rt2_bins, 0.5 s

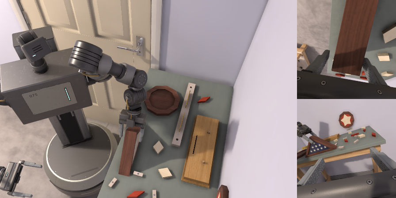R 470 -139 103, 46 88 -7, 88 -47 -11, 110. L 417 299 117, 39 -26 -89, 55 83 0, 80. Base. Camera 1008 168 1232, -55 20 -81, 34 94 0

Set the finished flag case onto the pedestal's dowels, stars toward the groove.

0 128 128 128 128 128 128 0 128 128 128 128 128 128 162 128 128 128
